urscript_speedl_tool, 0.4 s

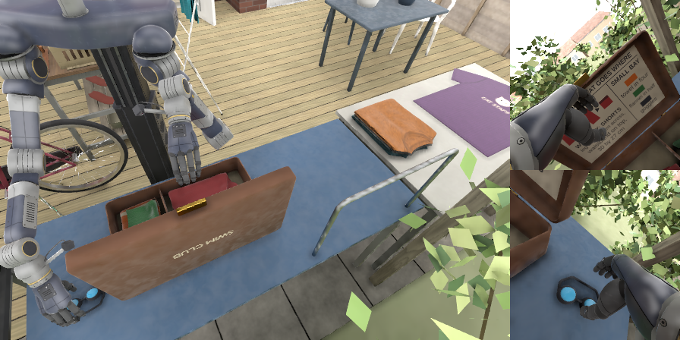R -538 941 198, 4 100 3, 57 0 -82, 76, tips 15 1 124, 21 92 126, 4 92 125, -13 93 121, -27 94 107. L -184 604 450, 9 91 -40, -19 41 89, 45, tips 15 -17 124, 21 -77 126, 4 -77 125, -13 -77 122, -28 -79 109. Base. Camera 1806, 2 79 61, 100 -2 0

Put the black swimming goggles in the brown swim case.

speedl(in_tool([0.000, -0.002, 0.070, -0.02, 0.00, 0.00]), a=5) # right
rq_move(55) # right
set_thumb([0.000, 0.000, 0.000]) # right
set_index([0.000, 0.000, 0.000]) # right
set_middle([0.000, 0.000, 0.000]) # right
set_ring([0.000, 0.000, 0.000]) # right
set_little([0.000, 0.000, 0.000]) # right
speedl(in_tool([0.000, 0.000, 0.000, 0.00, 0.00, 0.00]), a=5) # left
rq_move(136) # left
set_thumb([0.000, 0.000, 0.000]) # left
set_index([0.000, 0.000, 0.000]) # left
set_middle([0.000, 0.000, 0.000]) # left
set_ring([0.000, 0.000, 0.000]) # left
set_little([0.000, 0.000, 0.000]) # left
set_base([0.000, 0.000, 0.000])
